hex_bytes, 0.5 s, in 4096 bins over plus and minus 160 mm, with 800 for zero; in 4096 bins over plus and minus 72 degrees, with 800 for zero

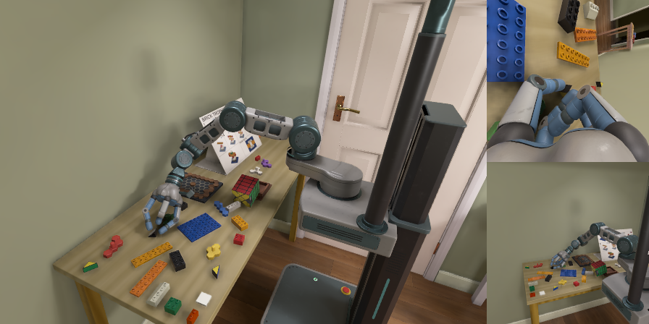R -277 674 764, -23 60 -77, -92 -38 -2, 21, tips 0 -20 157, -23 0 97, 0 20 158, 14 0 131. Base. Camera 701, 2 47 88, 100 -4 0

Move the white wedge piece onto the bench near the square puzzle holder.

7F17FB80B800800800F688008638028008008008007A77FF800800800800800800
